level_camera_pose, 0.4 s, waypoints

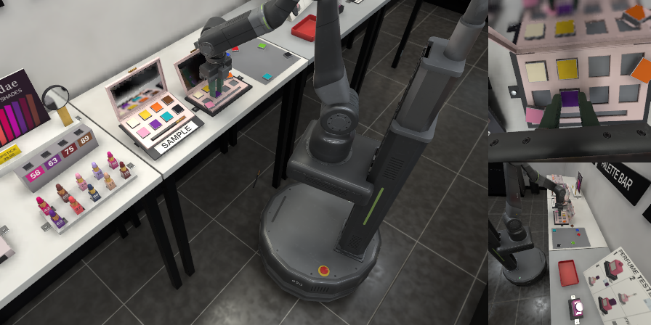R -89 818 1016, -4 100 -2, 65 4 76, 26. Camera 1708, 1 77 64, 100 -1 0
R478704504496600498565504576026

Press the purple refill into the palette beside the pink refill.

R478703504497600499565502576025
